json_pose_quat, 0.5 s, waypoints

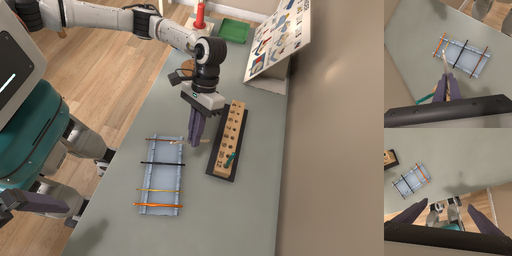R 280 -221 254, 4 9 -99, -52 -85 -10, 128. L 530 90 137, 1 -48 -88, -69 63 -35, 9. Base. Camera 542 -174 678, -4 49 -87, 98 20 7
{"right": {"position": [0.280, -0.221, 0.254], "rotation": [0.050, -0.962, 0.268, -0.007], "gripper": 0.128}, "left": {"position": [0.530, 0.090, 0.137], "rotation": [0.088, 0.359, -0.900, 0.232], "gripper": 0.009}, "base": [0.000, 0.000, 0.000]}

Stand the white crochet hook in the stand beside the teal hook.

{"left": {"position": [0.584, 0.096, 0.144], "rotation": [0.221, 0.508, -0.744, 0.373], "gripper": 0.000}}
